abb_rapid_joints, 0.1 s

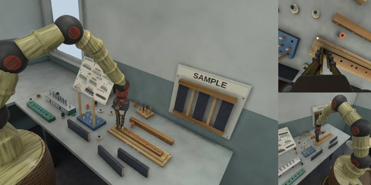R joints 22 28 30 85 1 36 -39, 587 -226 68, 0 0 -100, 29 -96 0, 9. Torso joints 250. Base. Camera -219 -688 812, 80 35 -48, 44 -89 9
MoveAbsJ [22.3,28.4,30.4,85.1,0.5,36.0,-39.4], vmax, fine, tool0;
g_MoveTo 8.7;
Set_torso [249.6];
Set_base [0.0,0.0,0.0];

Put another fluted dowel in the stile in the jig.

MoveAbsJ [22.3,28.4,30.3,85.0,0.5,36.1,-39.4], vmax, fine, tool0;
g_MoveTo 23.7;
